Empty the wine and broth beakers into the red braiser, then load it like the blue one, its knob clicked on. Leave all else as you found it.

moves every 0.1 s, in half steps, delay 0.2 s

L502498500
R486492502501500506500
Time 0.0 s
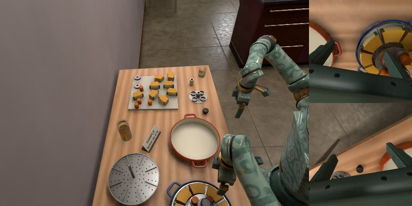C548 R586689400500600500472499404110e626641461 L545685314500600500472500404110e572648250

R463482508504500514472
R435478514507502523500
R414482517509502531500
R400488521512502537500 L500500500
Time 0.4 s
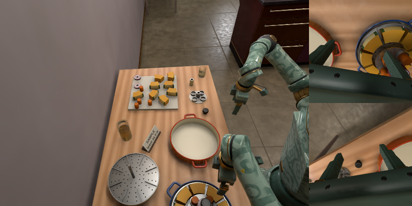C548 R579686402491600502471499404082e625639460 L546685314500600500472500404110e572648250

R394492522512502539500
R394496522512502539500
R394500520512502537500
R394504522512502537500
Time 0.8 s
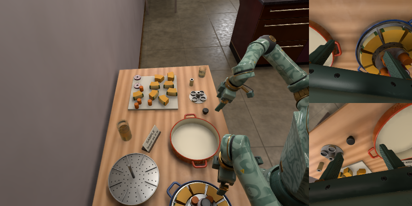C548 R560684406469595509470499405082e623638457 L545685314500600500472500404110e572648250

R396508522512502539500
R412514519511500535500
R431518512508500527500
R459514508505500519500
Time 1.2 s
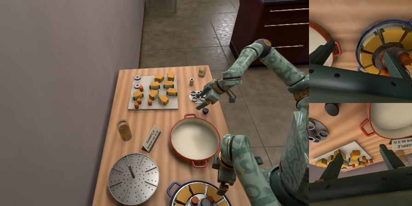C548 R538686410446583518468500405082e617641454 L545685314500600500472500404110e572648250

R482508503
hold
hold
hold
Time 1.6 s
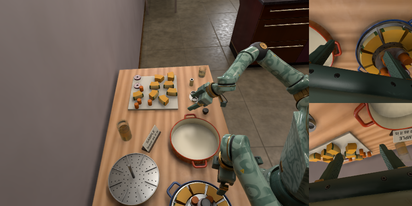C548 R530688412438576520468499405082e615645453 L545685314500600500472500404110e572648250

hold
R502498500 L502498500
R502490500 L504492499
R504480499e507478495 L504482499e510474499
R504468499e511464490 L504470499500500502500e516456500
R506456499500500502500e512454488 L504458499e518446501
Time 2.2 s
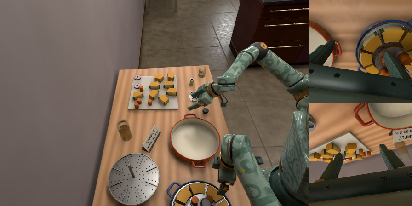C548 R530687412438576520468499405082e615645453 L546684314500600500472500404110e572648250

R504456499e514452486 L504454499e519444503
R500448500e514448486 L500446500e519442505
R502444500e514450486 L502444500e517442506
R504444499e514450486 L502446500e517444506
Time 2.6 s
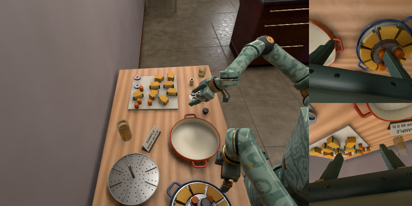C548 R531678412437575520468499405082e617635451 L546675314500600500472500404110e576637250

R504458499e510458488 L502460500e513456504
R500466500e509464491 L500466500e510462502
R498462500e509462491 L500462500e512458502
R502458500e508460489 L502458500e513456504
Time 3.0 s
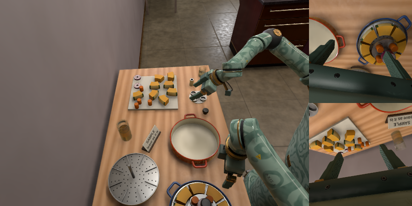C548 R531668412437575520468499405082e620625448 L546665314500600500472500404110e580626252

R504462499e509464491 L504462499e510460502
R502462500e509462491 L502462500e510460502
R500460500e508460489 L500460500e511458504
R500464500e507464491 L500462500e509460505
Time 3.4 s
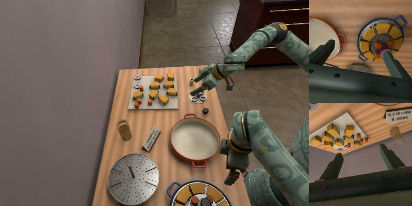C548 R531660412437575520468499405082e622617446 L546657314500600500472500404110e582617253

R502462500e507462491 L500460500e509458505
R500460500e507458491 L500460500e509456505
R502456500e508456489 L502456500e511452504
R502456500e506458489 L502456500e511454504
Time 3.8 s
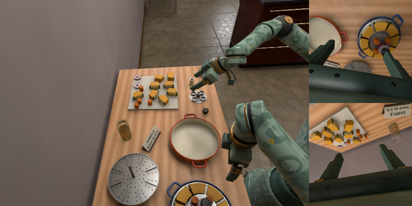C548 R531652412437575520468499405082e623609444 L546648314500600500472500404110e584608254

R500460502e506460489 L500460500e509458505
R500462502e505462491 L500462500e507460505
R500460500e505460491 L500460500e507458505
R502454498e504456489 L500454500e509454505
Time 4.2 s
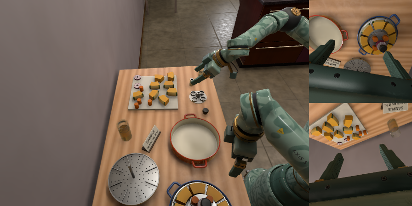C548 R531643412437575520468499405082e625600442 L546640314500600500472500404110e586598255

R502456500e504456487 L500456500e509454507
R500464500e504462489 L500464500e507460505
R500470500e503466491 L500468502e505464503
R500474502e501466494 L500472500e502466502
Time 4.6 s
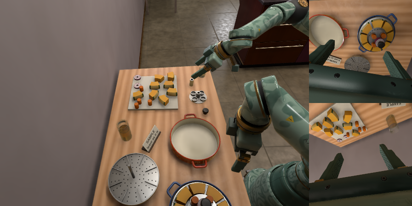C548 R531634412437575520468499405082e626589439 L546631314500600500472500404110e588587256

R500480502e501474494 L500480500e502474502
R500492500 L500492500500500500500e500488502
R500500500500500498500
hold
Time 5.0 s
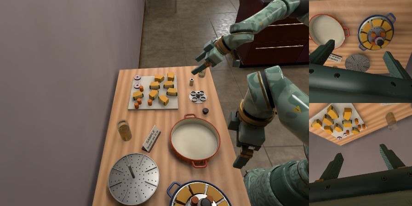C548 R531630412437575520468499405082e627584438 L546627314500600500472499404110e588582257

hold
hold
hold
B501499501
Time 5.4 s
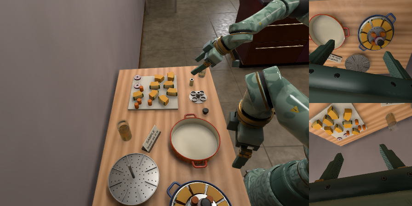C548 R530631412438576520468499405082e627584438 L545627315500600500472499404110e588582257

B503497504
B505494507
B507492510
B510490512
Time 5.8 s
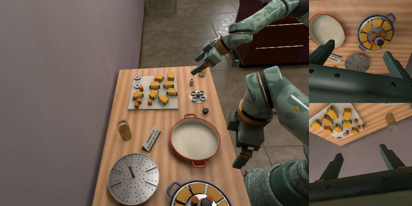C548 R529630412438576520469499405082e626584438 L545627314500600500473500404110e588582257

B512488515
B514485518
B516483521
B518481523
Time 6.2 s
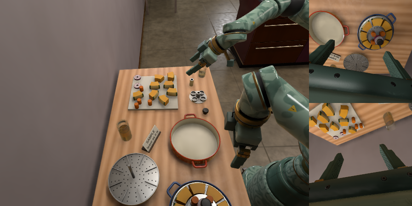C548 R524630411437576517473499404082e620584441 L543627315500600500477500403110e588582259

B520480525
B521478527
B523476529
B524475530
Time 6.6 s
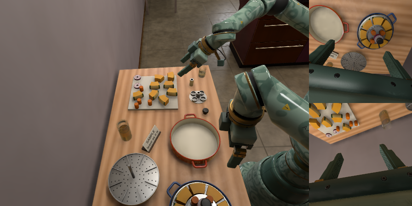C548 R512630410436576512480499402082e604584448 L539627315500600500484500401110e589582263

B525474531
B526474532
B527473534
B527473535
